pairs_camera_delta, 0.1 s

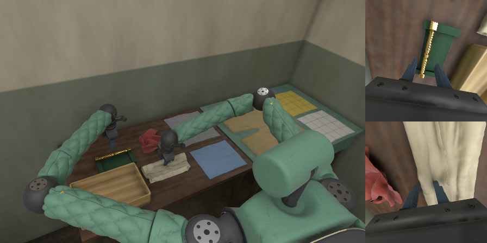R -105 215 1413, -19 62 76, 45 75 -49, 38. L -379 121 1370, -8 79 61, 48 57 -67, 44. Camera 1073, 7 -78 -62

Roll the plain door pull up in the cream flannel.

R: position x=+0 y=+2 z=+2 rotation rx=+4.1 ry=-1.0 rz=+1.8 grip=-9 | L: position x=+0 y=+0 z=+0
